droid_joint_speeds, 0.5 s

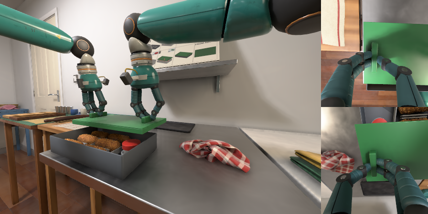R joints 125 4 -65 64 76 -99 -5, 471 207 109, 21 -1 -98, 0 100 -1, 8, tips 0 -15 145, 12 10 146, -12 10 146. L joints 80 112 -51 111 -78 73 -65, 468 441 108, 20 0 -98, -2 -100 0, 8, tips 0 13 145, 12 -13 146, -12 -12 146. Torso joints 370. Base. Head 24 4. Camera 178 37 159, 91 40 -7, 40 -92 0

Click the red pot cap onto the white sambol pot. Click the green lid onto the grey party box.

[-0.03, 0.00, -0.04, 0.38, 0.06, -0.05, 0.37, 1.00, 0.000, 0.000, 0.000, 0.000, 0.000, 0.000, 0.000, 0.000, 0.000, 0.11, 0.40, -0.33, 0.37, 0.11, -0.27, -0.03, 1.00, 0.000, 0.000, 0.000, 0.000, 0.000, 0.000, 0.000, 0.000, 0.000, 0.001, 0.000, 0.000, 0.000, 0.00, 0.00]
